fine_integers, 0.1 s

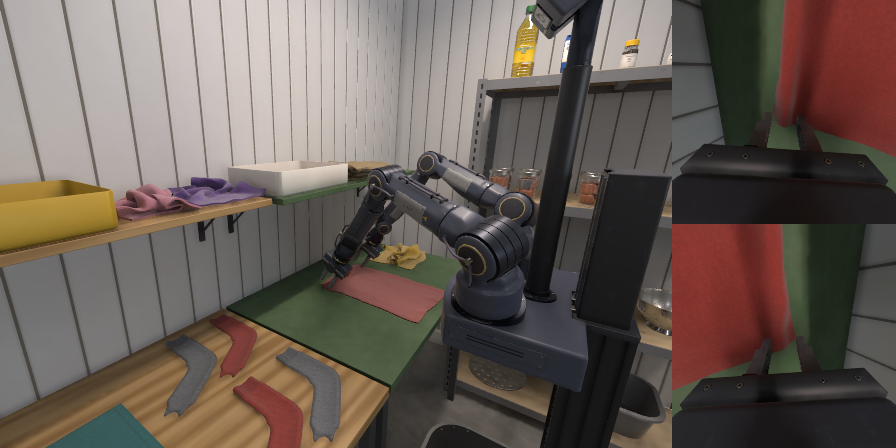R 660 -268 33, 50 0 -87, 87 0 50, 35. L 658 -22 32, 50 0 -87, -87 0 -50, 35. Base. Camera -39 904 585, 56 -79 -27, -82 -58 1
65961,-26804,3288,19299,19278,5195,3547,65836,-2177,3197,-19288,19267,-5122,3536,0,0,0

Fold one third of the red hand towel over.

66270,-26837,3723,19246,19259,5135,4053,66131,-2202,3656,-19319,19266,-5210,4204,3,0,-1
